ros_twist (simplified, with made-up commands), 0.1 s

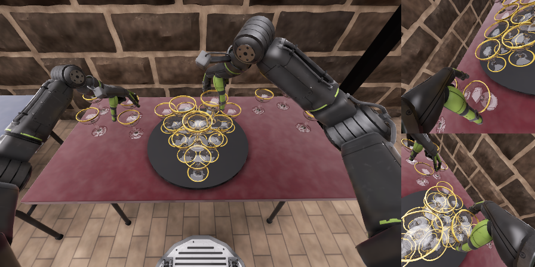R 529 -44 243, -1 0 -100, 90 43 -1, 81, tips 15 -1 125, 23 96 126, 6 95 126, -10 43 56, -22 42 51. L 607 312 123, 1 0 -100, -83 56 -1, 96, tips 15 12 123, 24 -101 126, 6 -106 126, -10 -40 66, -22 -39 59. Base. Head 0 48. Camera 102 1 546, 67 0 -75, 0 -100 0

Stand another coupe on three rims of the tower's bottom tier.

right_twist: {linear: {x: 0.000, y: 0.000, z: 0.000}, angular: {x: 0.00, y: 0.00, z: 0.00}}
right_gripper: {position: 0.067}
right_thumb: {thumb_x: 0.000, thumb_y: 0.000, thumb_z: 0.000}
right_index: {index_x: 0.000, index_y: 0.000, index_z: 0.000}
right_middle: {middle_x: 0.000, middle_y: 0.000, middle_z: 0.000}
right_ring: {ring_x: 0.000, ring_y: 0.000, ring_z: 0.000}
right_little: {little_x: 0.000, little_y: 0.000, little_z: 0.000}
left_twist: {linear: {x: 0.000, y: 0.000, z: 0.000}, angular: {x: 0.00, y: 0.00, z: 0.00}}
left_gripper: {position: 0.096}
left_thumb: {thumb_x: 0.000, thumb_y: 0.000, thumb_z: 0.000}
left_index: {index_x: 0.000, index_y: 0.000, index_z: 0.000}
left_middle: {middle_x: 0.000, middle_y: 0.000, middle_z: 0.000}
left_ring: {ring_x: 0.000, ring_y: 0.000, ring_z: 0.000}
left_little: {little_x: 0.000, little_y: 0.000, little_z: 0.000}
cmd_vel: {linear: {x: 0.000, y: 0.000}, angular: {z: 0.00}}
head: {pan: 0.00, tilt: 0.00}
